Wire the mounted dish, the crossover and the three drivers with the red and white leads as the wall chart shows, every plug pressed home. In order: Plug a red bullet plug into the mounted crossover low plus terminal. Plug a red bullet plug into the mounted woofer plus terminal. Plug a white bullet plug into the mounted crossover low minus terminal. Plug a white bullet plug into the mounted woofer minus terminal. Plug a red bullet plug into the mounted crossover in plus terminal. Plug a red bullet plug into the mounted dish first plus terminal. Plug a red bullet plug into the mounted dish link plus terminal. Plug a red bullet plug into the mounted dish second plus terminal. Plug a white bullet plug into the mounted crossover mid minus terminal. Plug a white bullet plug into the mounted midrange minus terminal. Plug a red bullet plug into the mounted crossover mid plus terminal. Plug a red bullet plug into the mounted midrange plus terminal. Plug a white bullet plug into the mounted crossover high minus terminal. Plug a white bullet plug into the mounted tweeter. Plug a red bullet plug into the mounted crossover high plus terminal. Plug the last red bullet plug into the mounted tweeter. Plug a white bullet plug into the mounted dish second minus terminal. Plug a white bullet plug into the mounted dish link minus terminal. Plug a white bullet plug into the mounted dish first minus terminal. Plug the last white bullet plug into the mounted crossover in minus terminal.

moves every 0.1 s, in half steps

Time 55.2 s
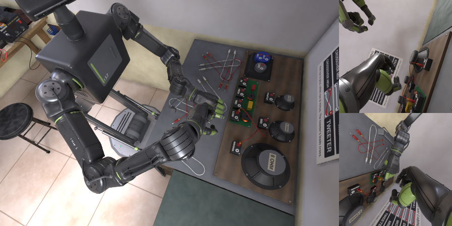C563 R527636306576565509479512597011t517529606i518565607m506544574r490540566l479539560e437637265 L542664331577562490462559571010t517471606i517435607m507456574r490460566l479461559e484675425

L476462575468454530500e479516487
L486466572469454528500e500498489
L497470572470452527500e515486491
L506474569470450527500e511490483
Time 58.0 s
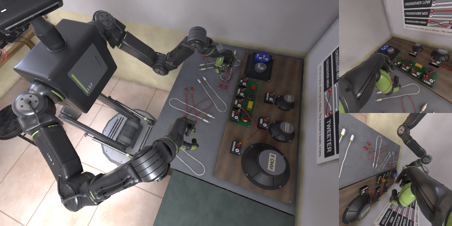C563 R508636292576565509478512597011t517529606i518565607m506544574r490540566l479539560e418637251 L548652373522591466418498443010t517471606i517435607m507456574r490459566l479461559e473666402

B469450501
B473456501
B479466500
B485477500
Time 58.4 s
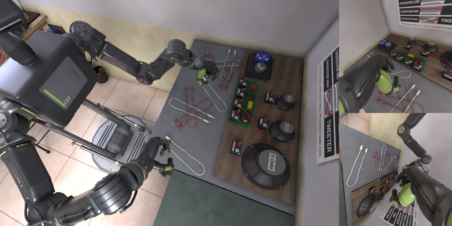C563 R491636278576565509478511597011t517529606i518565607m506544574r490540566l479539560e401637238 L530652359522591466418499443010t517471606i517435607m507456574r490459566l479461559e456665389

B493489500
hold
hold
hold
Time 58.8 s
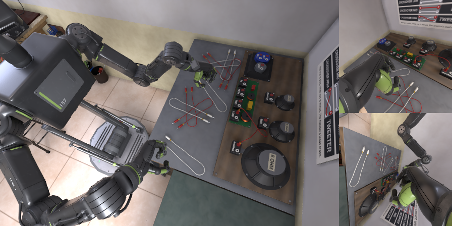C563 R489637278575565509478512597011t517529606i518565607m506544574r490540566l479539560e399637236 L529653358522591466418498443010t517471606i517435607m507456574r490459566l479461559e453665387

hold
hold
hold
hold
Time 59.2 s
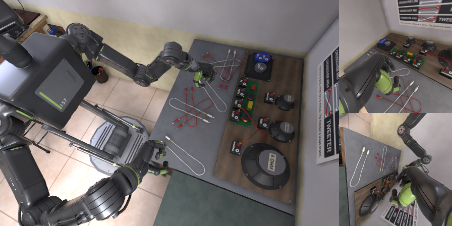C563 R488636277576565509478512597011t517529606i518565607m506544574r490540566l479539560e399637236 L528652357522591466418498443010t517471606i517435607m507456574r490459566l479461559e453665387

hold
hold
hold
R497504501e502508501 L497506501e500508500
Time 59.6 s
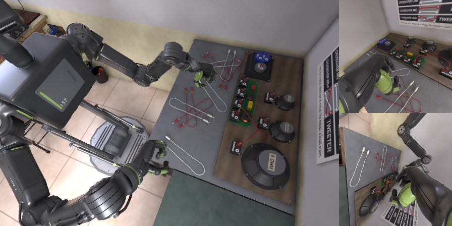C563 R489636277576565509478512597011t517529606i518565607m506544574r490540566l479539560e399637236 L528652358522591466418498443010t517471606i517435607m507456574r490459566l479461559e453665387

R497520501e502524501 L497520501e500522500
R497538501e500538500 L497538501e500538500
R499546502e500546500 L499546502e498546499
R499546502e501546503 L499546502e498546499
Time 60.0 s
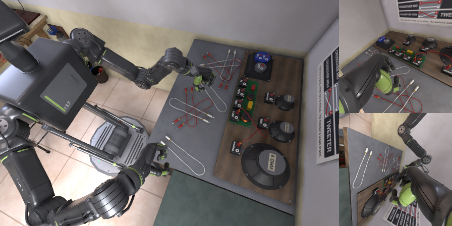C563 R489644277576565509478512597011t517529606i518565607m506544574r490540566l479539560e398644236 L528660358522591466418498443010t517471606i517435607m507456574r490459566l479461559e453673387

R499536502e504542501 L499538502e503540499
R497522501e504528501 L497522501e504528500
R497506501
hold
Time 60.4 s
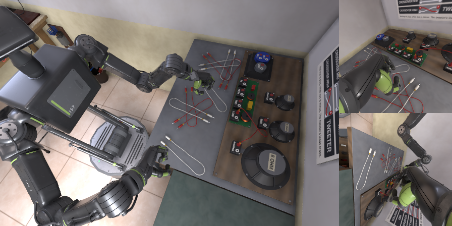C563 R489650277576565509478512597011t517529606i518565607m506544574r490540566l479539560e399650236 L528666358522591466418498443010t517471606i517435607m507456574r490459566l479461559e453679387

hold
L499500502
hold
L499510502
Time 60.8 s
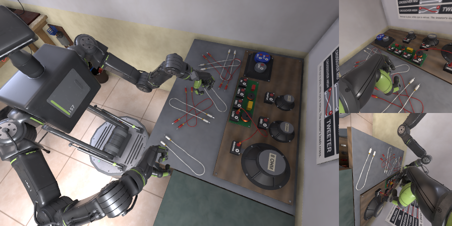C563 R489650277576565509478512597011t517529606i518565607m506544574r490540566l479539560e399650236 L528666358522591466418498443010t517471606i517435607m507456574r490459566l479461559e453679387

L500532500499498502500e493512519
L501560498496496505500e489520537
L501588496495494507500e485526552
L501594496495494507500e482526549
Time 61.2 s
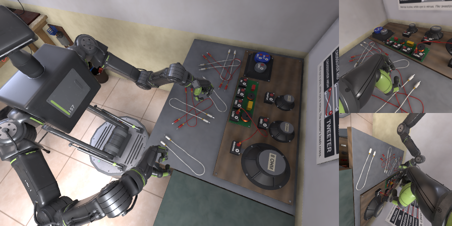C563 R489650277576565509478512597011t517529606i518565607m506544574r490540566l479539560e399650236 L529681357520591465420494440010t517471606i517435607m507456574r490459566l479461559e451683394

L500568500497496503500e484520528
L498538499497498501500e487514510
L498518499497498501500
hold
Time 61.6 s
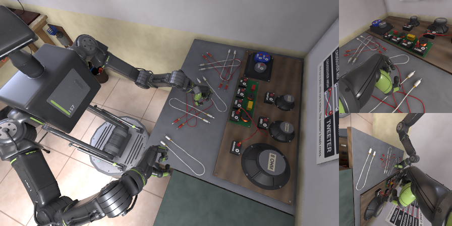C563 R489650277576565509478512597011t517529606i518565607m506544574r490540566l479539560e399650236 L529689357519591463422492438010t517471606i517435607m507456574r490459566l479461559e448686398

hold
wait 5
L509518484
L521538465e505492487
L526546457e513486490
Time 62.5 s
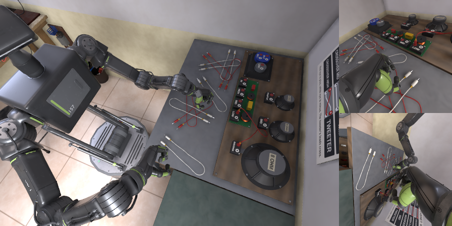C563 R489650277576565509478512597011t517529606i518565607m506544574r490540566l479539560e399650236 L531693353519591463422492439010t517471606i517435607m507456574r490459566l479461559e448685396

L526542463498498499500e517484496
L517540474e512490503
L506536490e502498505
L501528498
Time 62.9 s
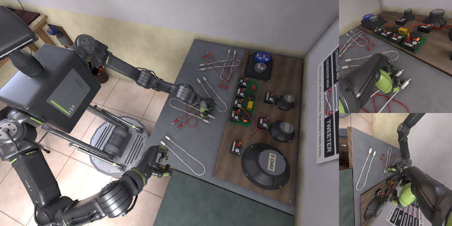C563 R489650277576565509478512597011t517529606i518565607m506544574r490540566l479539560e399650236 L535702347520591463422492438010t517471606i517435607m507456574r490459566l479461559e450683396

L497522501t500495500i500505500
L497514501
L497510501i500504501
Li500504501
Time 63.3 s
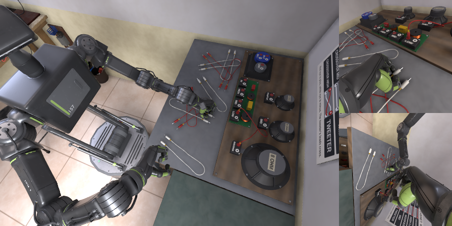C563 R489650277576565509478512597011t517529606i518565607m506544574r490540566l479539560e399650236 L536704347520591463422492438003t517466606i518439607m507456574r490459566l479461559e449684396

hold
Lt500499500i500504501
Lt501501499i500500501
L494508498t501497498i500502499m500500498r500500498l500500499
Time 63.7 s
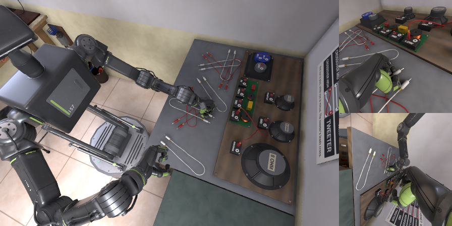C563 R489650277576565509478512597011t517529606i518565607m506544574r490540566l479539560e399650236 L536704347521591463422492438002t517466606i518442607m507456574r490459566l479461559e449684396

Lt501494497i501505498m500500497r500500497l500500497
Lt501493497i501505498m500500497
Lt501493497i501506498m500500497r500500497l501500498
Lm500500497r500500497l501499498
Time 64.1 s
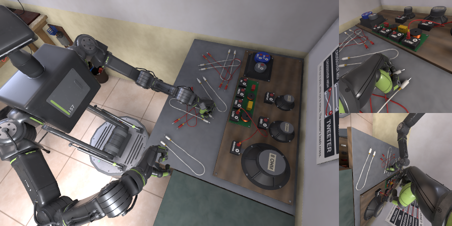C563 R489650277576565509478512597011t517529606i518565607m506544574r490540566l479539560e399650236 L536705347520591463422492438000t518464605i519443606m507456571r490460563l479460556e449684396

L496494499502508501500t501494498i501506498m500500497l501499498
L494470500507520499500i501507498m500500497r500500497l500500498
L493434501512534492500i501506498m500500497l500500498
L491400505518546483500t500497500i500503499m500500497r500499497l500500498
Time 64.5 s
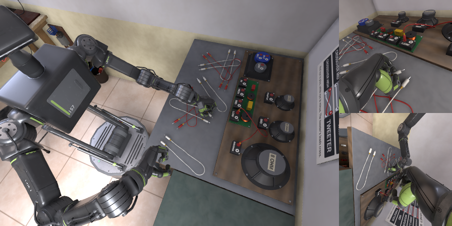C563 R489650277576565509478512597011t517529606i518565607m506544574r490540566l479539560e399650236 L535699347518592465414497449000t518464605i519443607m507456567r490460559l479460553e451683399

L487386506522554479500t500498500m500500497l500499498
L483386504524556477500m500499498e530460549
L481390505527554476500t501496498i501504498r500499499l500499499
L480390507528552474500t501495497i501505497m500499499
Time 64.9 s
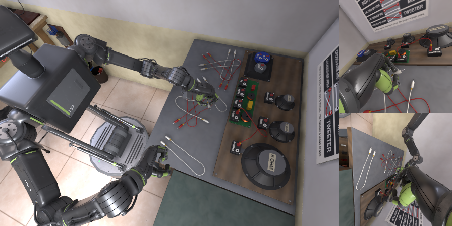C563 R489650277576565509478512597011t517529606i518565607m506544574r490540566l479539560e399650236 L532675348521594474403519488000t517464606i519443607m507455564r490459557l478459552e456675409

L476394505528550473500t501494497r500499499
L474396507532548470500i501506496r499499499
L474398507533546466500i501506497
L474402507533544466500t501496498i501505497
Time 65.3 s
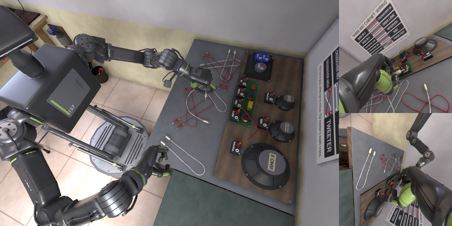C563 R489650277576565509478512597011t517529606i518565607m506544574r490540566l479539560e399650236 L527653350536592487412538528000t518464606i519444607m507455563r490457556l478458551e461666417

L473402508534542464500i501504498r500499499
L473402508534540464500t500498499i500503498
L473404508535538462500r500500501
L473408508535536460500m500500501
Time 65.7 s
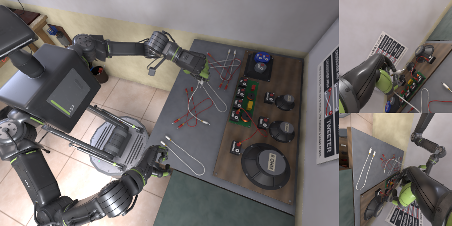C563 R489650277576565509478512597011t517529606i518565607m506544574r490540566l479539560e399650236 L523632352557582496438547563000t518464606i519444607m507455563r490457556l478458551e464655423

L473410508536534459500i501504498
L475408507537532457500t501496499r500500499
L475406507538530455500t501495498i501505497m500500499
L477410508537528457500t501494498i501506497
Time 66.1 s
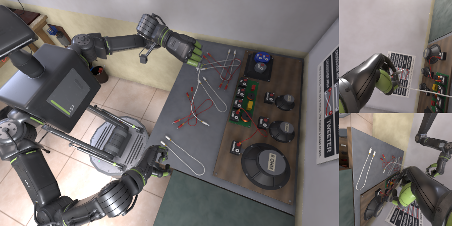C563 R489650277576565509478512597011t517529606i518565607m506544574r490540566l479539560e399650236 L518612354580560500470540586000t518464606i519444607m507455564r490457556l478458551e465644428

L480410507538526455500t500493497i501507496
L484410507537524452500
L486410507537524452500t501492497i502508496
L486410507537522452500i502508495
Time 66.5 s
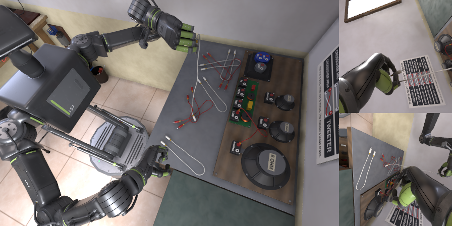C563 R489650277576565509478512597011t517529606i518565607m506544574r490540566l479539560e399650236 L515592355595530496498520598000t518464606i519444608m507455563r490457556l478458551e465634432

L489420506532518457500
L494442504524512469500
L497466501514506482500
L497486501506502491500t501494497i501507495
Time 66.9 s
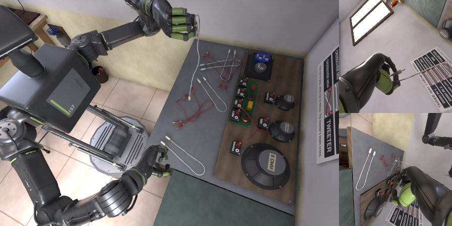C563 R489650277576565509478512597011t517529606i518565607m506544574r490540566l479539560e399650236 L514578355599508490510500600000t518464606i520444608m507455563r490457556l478458551e465628433

Lt500497499i500505497r500499499
Lt500498499i500504497
Lm500500501r500500501
L498498499l500500501
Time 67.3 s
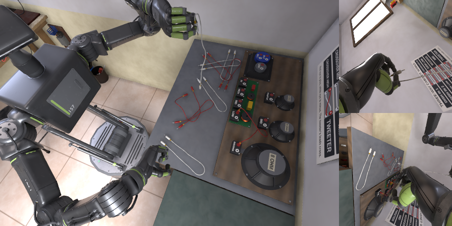C563 R489650277576565509478512597011t517529606i518565607m506544574r490540566l479539560e399650236 L514578355599507490510500600000t517464606i519444607m507455563r490457556l478458551e465628433

hold
L497498497
L497498497
hold
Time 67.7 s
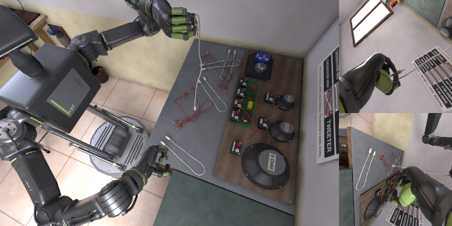C563 R489650277576565509478512597011t517529606i518565607m506544574r490540566l479539560e399650236 L514578355599507490510500600000t517464606i519444607m507455564r490457557l478458552e465628433

hold
hold
hold
L500500496
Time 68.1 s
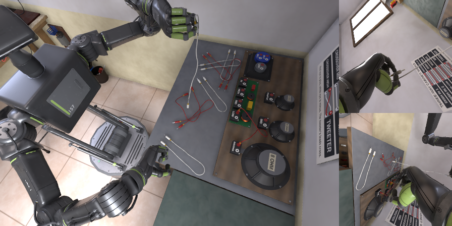C563 R489650277576565509478512597011t517529606i518565607m506544574r490540566l479539560e399650236 L514578355599507490510500600000t517464606i519444607m507455564r490457557l478458552e465628433

L516504476
L535512451
L553518427
L565524410t501496499
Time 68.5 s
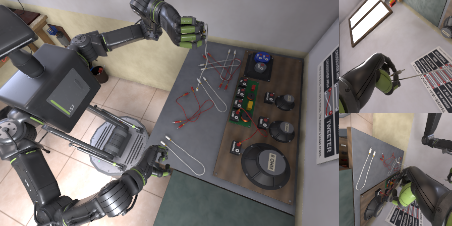C563 R489650277576565509478512597011t517529606i518565607m506544574r490540566l479539560e399650236 L522581345599507490510500600000t517464606i519444607m507455564r490457557l478458552e468629425

L567524404
L567524404i501505497
L563520413t501495498i501506497r500500499l501500499
L550520430t501494497i501507496m500500499
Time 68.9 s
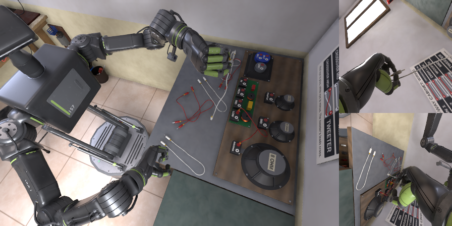C563 R489650277576565509478512597011t517529606i518565607m506544574r490540566l479539560e399650236 L537586325599508490510500600000t518464606i519444607m507455564r490457557l478458552e472629407

L516522481502500501500t501493497i501508496l500500499
L479526535t501492497i501508495
L461528570501500503500t501494498i502507496
L455532579
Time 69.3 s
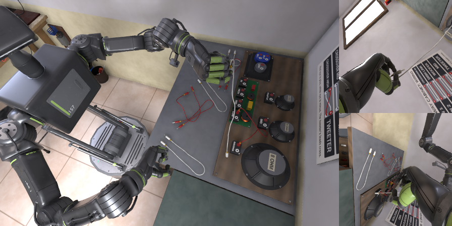C563 R489650277576565509478512597011t517529606i518565607m506544574r490540566l479539560e399650236 L536592328599509491510498600000t518464606i519444608m507455563r490457556l478458551e471633411

L454532576501502503500t501494497
L455536574t501493497i501508495
L455538574497500501500t501492496
L456542573i500509494
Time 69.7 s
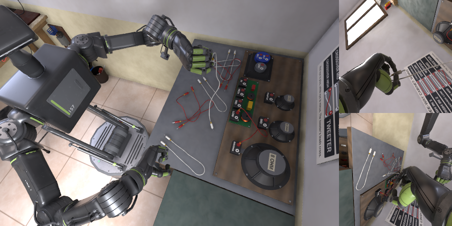C563 R489650277576565509478512597011t517529606i518565607m506544574r490540566l479539560e399650236 L526600344599509490510499599000t518464607i520444608m507455563r490457556l478458551e466640429

L457550569498500499500
L460558562498500499500
L466568553499500497500
L477576540
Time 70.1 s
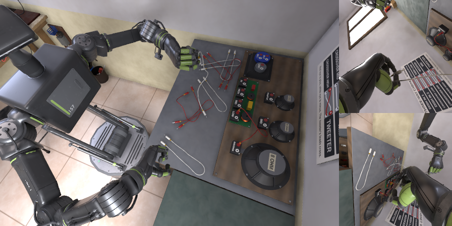C563 R489650277576565509478512597011t517529606i518565607m506544574r490540566l479539560e399650236 L519613357599508490510500599000t518464606i519444607m507455563r490457556l478458551e455647447

L514588512497498512500
L557596482495496524500t501493497i502508495
L587594460496492526500t501496499i501505497r500499499
L600584454499488523500
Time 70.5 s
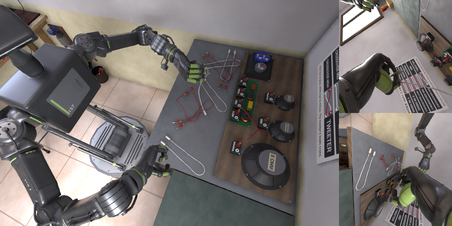C563 R489650277576565509478512597011t517529606i518565607m506544574r490540566l479539560e399650236 L529634356598520493507504600000t518464606i519444608m507455563r490457556l478458551e454654444

L603578453501486518500
L602576455505484515500t500494498i501506496
L598580455506484513500t501493497i502507496
L595584457504484510500t501492496i502508495
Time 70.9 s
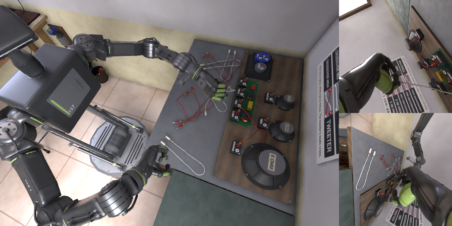C563 R489650277576565509478512597011t517529606i518565607m506544574r490540566l479539560e399650236 L551652346594533504495502600000t518464607i519444608m507455563r490456555l478458551e462659425

L587594462504484510500i502509494
L574596467503486510500t501492496
L549576479500490506500
L526550489499494504500
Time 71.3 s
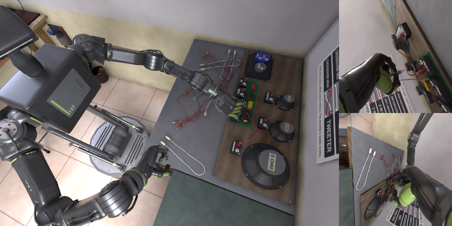C563 R489650277576565509478512597011t517529606i518565607m506544574r490540566l479539560e399650236 L567672339591540513485500599000t518464607i520444608m507455563r490456555l478458551e465661407

L510524496
L503510499t501493497i500508495
Lt501496499i500505497
Lr500501501
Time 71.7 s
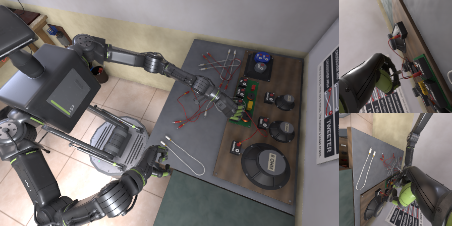C563 R489650277576565509478512597011t517529606i518565607m506544574r490540566l479539560e399650236 L569676339590541514484500599000t518464607i519444608m507455563r490456555l478458551e465662404

Lm500500501l501500501
Lt500496498i500504497
hold
hold
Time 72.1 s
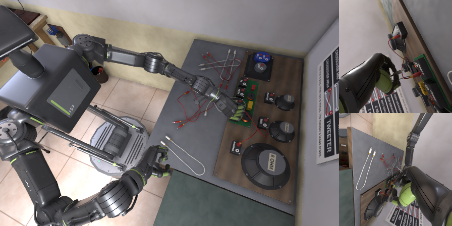C563 R489650277576565509478512597011t517529606i518565607m506544574r490540566l479539560e399650236 L569676339590541514484500599000t518464607i519444608m507455564r490457557l478458551e465662404

hold
hold
L499496502
hold
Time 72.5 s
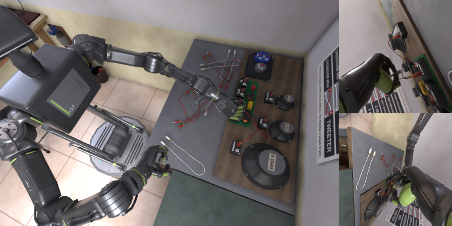C563 R489650277576565509478512597011t517529606i518565607m506544574r490540566l479539560e399650236 L569676339590541514484500599000t518464607i519444607m507455564r490457557l478458552e465662404

hold
hold
hold
hold
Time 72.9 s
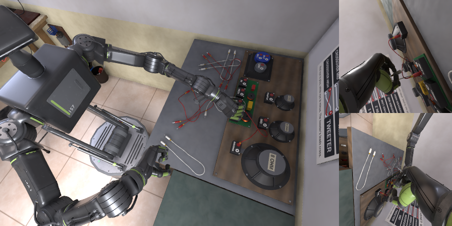C563 R489650277576565509478512597011t517529606i518565607m506544574r490540566l479539560e399650236 L569676339590541514484500599000t518464607i519444607m507455564r490457557l478458552e465661404

L497510501506500491500
L498524499509500484500
L498534495507502488500i501505497
L499532497
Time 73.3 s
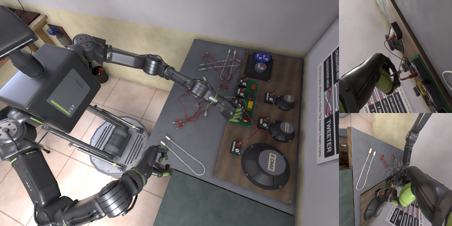C563 R489650277576565509478512597011t517529606i518565607m506544574r490540566l479539560e399650236 L569680338593533516485497599000t518464607i519444607m507455564r490457557l478458552e463665403

L502524501501500498500r500500501
L504516500t500497499
L503512499
L498510499
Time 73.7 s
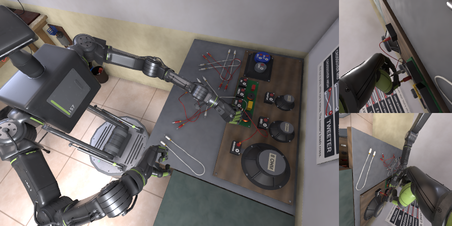C563 R489650277576565509478512597011t517529606i518565607m506544574r490540566l479539560e399650236 L570685338593533516485497599000t518464607i519444607m507455564r490457557l478458552e463666401

L497510501
L497508501
hold
Lt501496498
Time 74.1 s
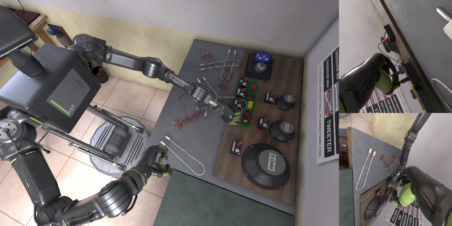C563 R489650277576565509478512597011t517529606i518565607m506544574r490540566l479539560e399650236 L570686338593532516485497599000t517464607i519444607m507455564r490457557l478458552e462667401

Lt501495498i501506497r499500499
Lt501494498i501507496
Lt502493497m500500499
Lt502492497i502508495l500500499
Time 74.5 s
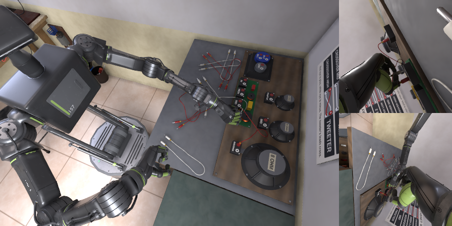C563 R489650277576565509478512597011t517529606i518565607m506544574r490540566l479539560e399650236 L570686338593532516485497599000t517464607i519444608m507455564r489457557l478459552e462667401

Lt502491496i502509494r500499499
L497492501
L496486500t502492496
L495484502t501493497i501508495
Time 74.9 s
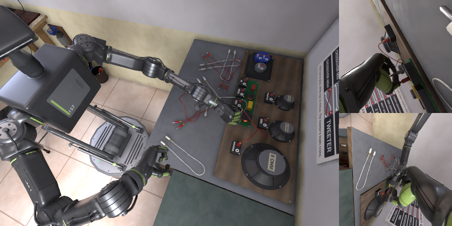C563 R489650277576565509478512597011t517529606i518565607m506544574r490540566l479539560e399650236 L570685338593533516485496599000t517464607i519444607m507455563r490457556l478459551e462666401

L493490506t501496499i501506497
Lt501497499i501505498
Lm500500501r500501500l500500501
Lr500501501
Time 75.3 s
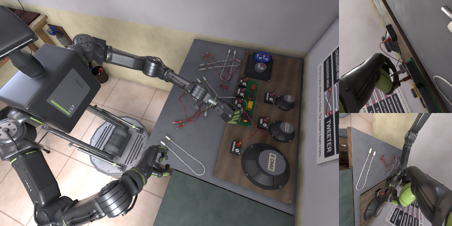C563 R489650277576565509478512597011t517529606i518565607m506544574r490540566l479539560e399650236 L569685338593533516485496599000t518464607i519444608m507455563r490457556l478459551e462667402

Ll501500501
hold
L498498499
hold
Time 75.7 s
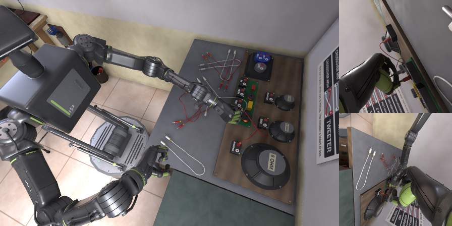C563 R489650277576565509478512597011t517529606i518565607m506544574r490540566l479539560e399650236 L569685338593533516485497599000t518464607i519444608m507455564r490458557l478459552e462667402

L498502499
L498506499
L497510501
L497508501
